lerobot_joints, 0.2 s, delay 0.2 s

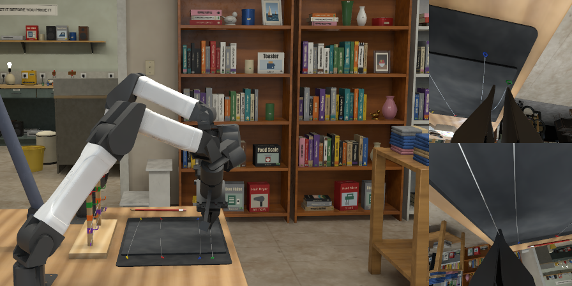R joints 38 42 70 45 60 -47, 429 61 855, -4 60 -80, -100 -3 2, 0. L joints 8 20 93 61 66 -78, 425 214 883, 2 -42 -91, 100 5 0, 16. Camera 431 -1500 1303, 1 99 -14, 100 -1 0
{"right_j1.pos": 38.0, "right_j2.pos": 42.2, "right_j3.pos": 69.6, "right_j4.pos": 45.0, "right_j5.pos": 60.2, "right_j6.pos": -47.3, "right_grip.pos": 0, "left_j1.pos": 8.4, "left_j2.pos": 20.3, "left_j3.pos": 93.3, "left_j4.pos": 61.1, "left_j5.pos": 65.6, "left_j6.pos": -77.7, "left_grip.pos": 21}

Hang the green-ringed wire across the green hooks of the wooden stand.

{"right_j1.pos": 38.1, "right_j2.pos": 42.2, "right_j3.pos": 69.3, "right_j4.pos": 46.9, "right_j5.pos": 60.5, "right_j6.pos": -47.3, "right_grip.pos": 0, "left_j1.pos": 8.4, "left_j2.pos": 20.2, "left_j3.pos": 93.1, "left_j4.pos": 61.7, "left_j5.pos": 65.6, "left_j6.pos": -77.6, "left_grip.pos": 21}
